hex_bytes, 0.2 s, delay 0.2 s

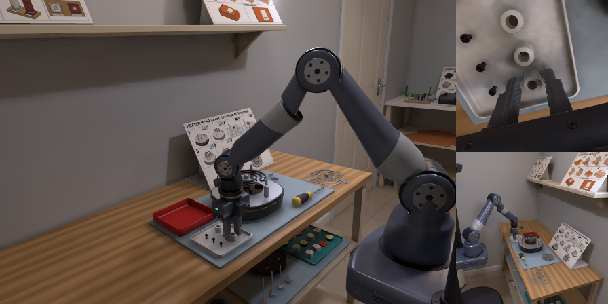R -14 535 844, -1 100 0, 71 0 70, 30. Base. Camera 571, -2 31 95, 100 5 0

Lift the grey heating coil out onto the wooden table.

83484F706800800800BAD800800800
